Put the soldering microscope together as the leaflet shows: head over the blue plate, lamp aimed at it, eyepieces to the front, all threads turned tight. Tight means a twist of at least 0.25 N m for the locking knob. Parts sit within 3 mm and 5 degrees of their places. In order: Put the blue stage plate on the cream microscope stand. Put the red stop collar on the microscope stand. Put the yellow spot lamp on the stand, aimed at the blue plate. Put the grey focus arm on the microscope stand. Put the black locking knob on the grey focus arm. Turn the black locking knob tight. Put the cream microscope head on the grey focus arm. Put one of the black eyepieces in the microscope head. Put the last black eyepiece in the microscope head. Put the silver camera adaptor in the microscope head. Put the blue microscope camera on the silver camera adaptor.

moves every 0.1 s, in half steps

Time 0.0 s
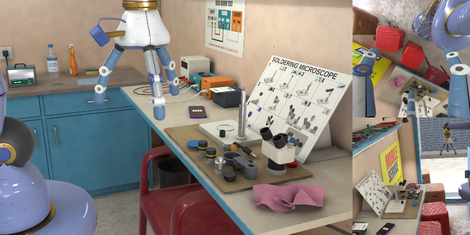C519 R488544406500600500464500593142t500418647i571541647m429541647e407488414

hold
B501502499
B502507496
B504515493
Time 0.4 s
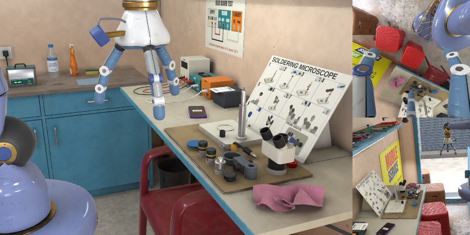C519 R488544407500600500464500593142t500418647i571541647m429541647e407488415

B506522489
B509529485
B511536481
B513543478
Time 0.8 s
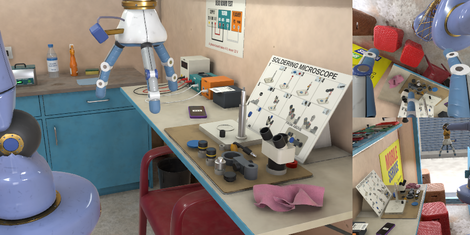C519 R486544416500600500469500595142t500418647i571541647m429541647e406488427

B514548475
B516553473
B518557471
B519561469
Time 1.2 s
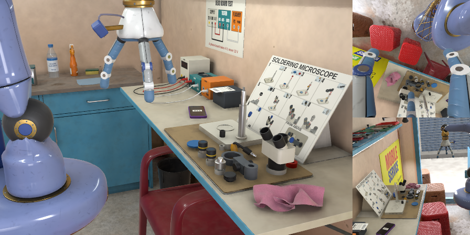C519 R485544433500600500476500597142t500418647i571541647m429541647e405488449

B520564468
B520565467
B520565466
B520565466
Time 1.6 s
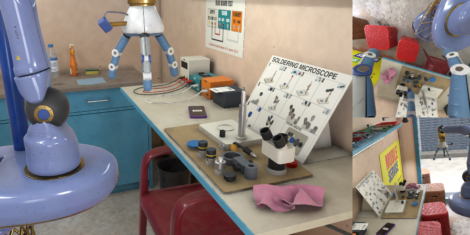C519 R485544453500600500486500599142t500418647i571541647m429541647e407488476

B520564467
B520562469
B519559470
B517555472
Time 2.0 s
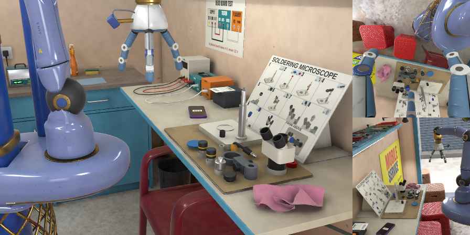C519 R487544472500600500495500600142t500418647i571541647m429541647e412488502

B515551474
B513545477
B512539480
B510533483
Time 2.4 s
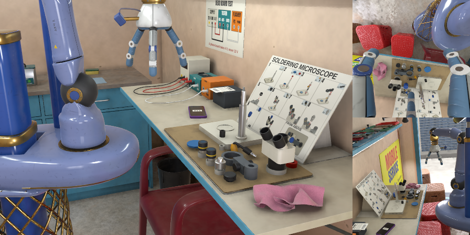C519 R489544485500600500501500600142t500418647i571541647m429541647e416488521

B508526487
B505518491
B503511495
hold
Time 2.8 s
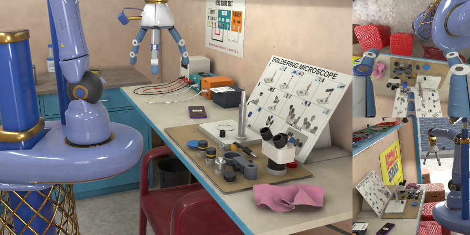C519 R490544490500600500504500600142t500418647i571541647m429541647e419488530

hold
hold
hold
hold
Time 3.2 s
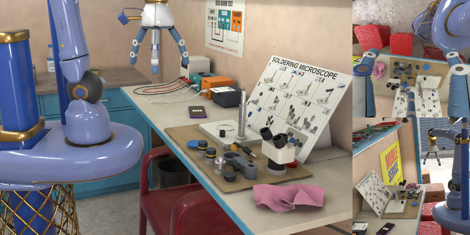C519 R490544490500600500503500600142t500418647i571541647m429541647e419488530

R508518514500502500500
R515538529500504500500t500503500i498499500m502499500
R525560547500506500500t500508500i493496500m507496500
R530574557500508500500t500512500i490494500m510494500
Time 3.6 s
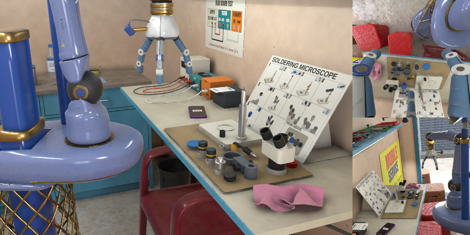C519 R494554497500600500507500600135t500424647i566538647m434538647e419488530

R534582562500510500500t500510500i491495500m509495500
R533584564501510498500t500508500i491495500m509495500
R533584564501508498500t500506500i491495500m509495500
R533584564501508498500t500505500i491495500m509495500
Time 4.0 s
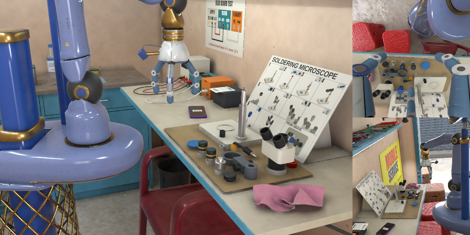C519 R500571511499600500513500599110t500435647i554531647m446531647e423488531

R535584565501510498500t500506500i491495500m509495500
R536584563499510497500t500507500i491495500m509495500
R536584563499510497500t500508500i491494500m509494500
R535584565501510498500t500508500i490494500m510494500
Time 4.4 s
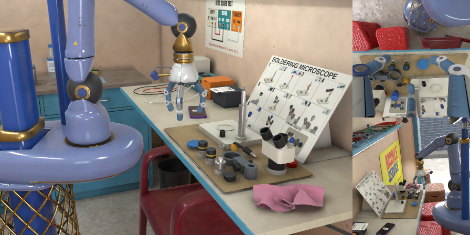C519 R508589524500600499520501598088t500444647i543525647m457525647e434488532

R535584565501508498500t500508500i496498500m504498500
R534584562501508498500t500508500i496498500m504498500
R532582561501508498500t500508500
R529578554501508498500t500504500
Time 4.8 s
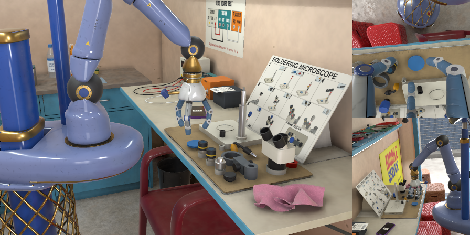C519 R514607537499600499526501597074t500454647i538522647m462522647e451490535

R521566537501506498500t500501499
R513548520t500504499i493496499m507496499
R505526508t500502500i499499500m501499500
Rt500504500i497498499m504498499
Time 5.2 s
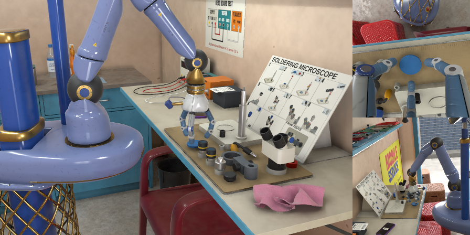C519 R516616541500600500528500596067t500457646i535520647m465520647e460494538

Rt500500501i503501500m497501500
hold
R503500499t500498500i503502500m497502500
R503508499i502502500m498502500
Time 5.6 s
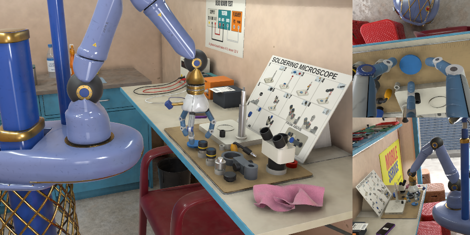C519 R517616541500600500528500596070t500457647i537521647m463521647e460494538

R503516499
R503522499t500499500
R501526498
R500522500
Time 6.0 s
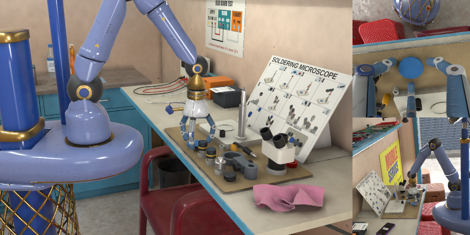C519 R517621541500600500528500596072t500456647i538522647m462522647e464495538

R500514500
hold
R500502500
hold
R500500500t500506500i495497500m505497500
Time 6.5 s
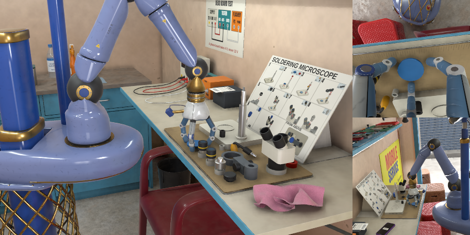C519 R517622541500600500528500596072t500456647i538522647m462522647e465496539

Rt500511500i491494500m509494500
Rt500512500i490494500m510494500
Rt500503499i496498499m504498499
Rt500506498i492496498m508496498
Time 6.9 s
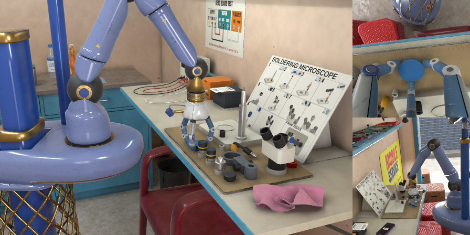C519 R517622541500600500528500596055t500465647i531518647m469518646e465496539

Rt500510497i488493496m512493496
Ri487493496m512493496
Ri488493496m512493496
hold
hold
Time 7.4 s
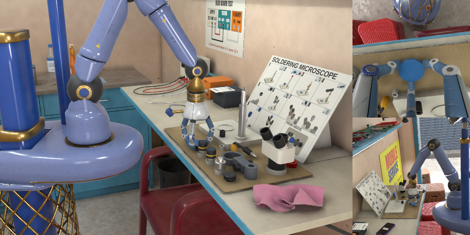C519 R517622541500600500528500596052t500466646i530517646m470517646e465496539

R500476500
R501454506500502500500
R511454538
R525468573500502500500
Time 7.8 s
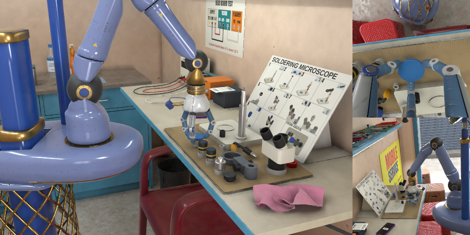C519 R518615544500600500529500596052t500466646i530517646m470517646e461494539

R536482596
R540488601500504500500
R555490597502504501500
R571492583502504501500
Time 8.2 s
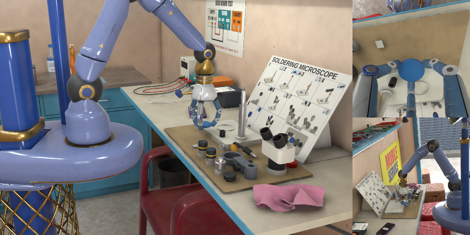C519 R527612564500600500531500595052t500466646i530517646m470517646e466497546

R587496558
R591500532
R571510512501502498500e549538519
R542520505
